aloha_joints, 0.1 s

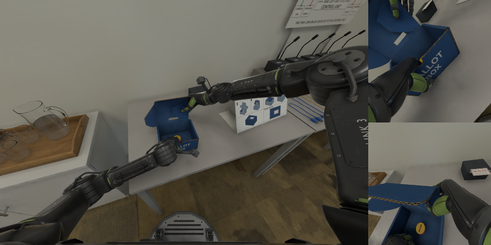R joints 112 19 -140 80 12 14 167, 583 9 164, -22 68 -70, 97 20 -11, 2, tips 16 42 121, 22 58 124, 5 59 124, -12 59 121, -28 59 110. L joints 35 23 -62 118 5 -94 64, 427 44 16, 7 0 -100, -100 2 -7, 0, tips 16 -40 124, 21 -53 125, 4 -50 124, -12 -47 120, -27 -49 108. Torso joints 362. Base. Head 0 46. Camera 102 0 572, 69 0 -72, 0 -100 0
[0.603, 0.404, -1.089, 2.063, 0.089, -1.639, 1.118, 0.00, 0.016, -0.040, 0.124, 0.021, -0.053, 0.125, 0.004, -0.050, 0.124, -0.012, -0.047, 0.120, -0.027, -0.049, 0.108, 1.951, 0.324, -2.441, 1.402, 0.201, 0.245, 2.911, 0.02, 0.016, 0.042, 0.121, 0.022, 0.058, 0.124, 0.005, 0.059, 0.124, -0.012, 0.059, 0.121, -0.028, 0.059, 0.110, 0.362, 0.000, 0.000, 0.000, -0.001, 0.803]

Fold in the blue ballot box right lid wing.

[0.592, 0.405, -1.103, 2.045, 0.090, -1.627, 1.116, 0.00, 0.021, -0.079, 0.100, 0.019, -0.033, 0.115, 0.005, -0.041, 0.119, -0.012, -0.046, 0.119, -0.027, -0.049, 0.109, 1.951, 0.319, -2.444, 1.401, 0.203, 0.245, 2.915, 0.00, 0.019, 0.069, 0.107, 0.020, 0.039, 0.115, 0.005, 0.049, 0.119, -0.012, 0.053, 0.119, -0.028, 0.060, 0.110, 0.362, 0.000, 0.000, 0.000, -0.004, 0.803]
